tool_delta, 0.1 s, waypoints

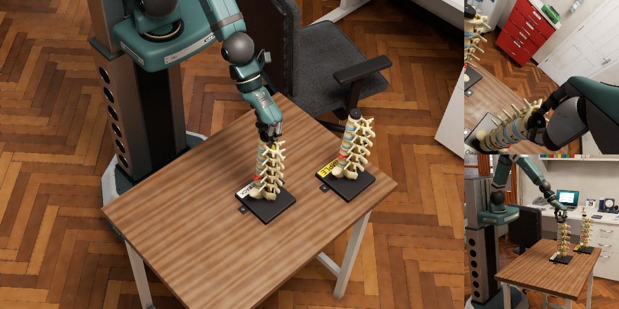R 89 1153 988, -3 100 -1, 59 0 -81, 12, tips 14 28 124, 16 65 125, 6 45 63. Base. Camera 2183, 0 78 63, 100 0 0

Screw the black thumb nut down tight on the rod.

R498500499499510515488t506531488i504472488m500500500 B500500500
